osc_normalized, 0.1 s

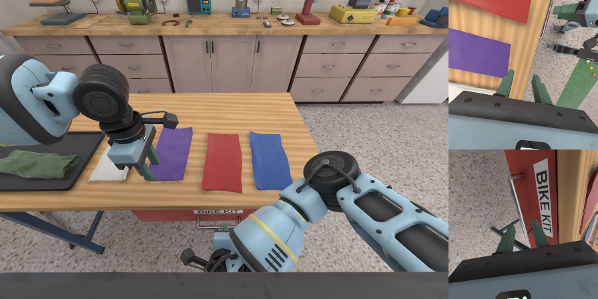R 324 1 792, 69 -1 -72, 72 -1 69, 35. L 420 180 1000, 0 -6 -100, -100 1 0, 38. Base. Head 0 49. Camera 169 0 1356, 66 0 -75, 0 -100 0

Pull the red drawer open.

[0.019, -0.002, -0.022, 0.000, 0.000, 0.000, 0.37, 0.000, 0.000, 0.000, 0.000, 0.000, 0.000, 0.31, 0.000, 0.000, 0.000, 0.000, 0.000]
